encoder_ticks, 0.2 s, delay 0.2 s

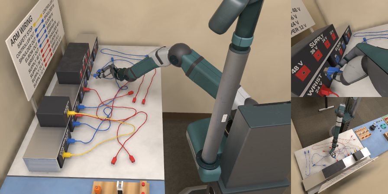R joints -43 61 74 -22 76, 624 575 911, 9 89 -46, 99 -14 -7, 2, tips 16 34 124, 16 59 126, 7 45 63. Torso joints 617. Base. Camera -602 497 1814, 74 -12 -66, -15 -99 1
1560,2747,2896,1797,2915,2,16,34,124,16,59,126,7,45,63,617,0,0,2048

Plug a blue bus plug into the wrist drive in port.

1559,2749,2893,1799,2915,0,18,64,111,22,28,110,7,44,64,617,-82,-1,2063
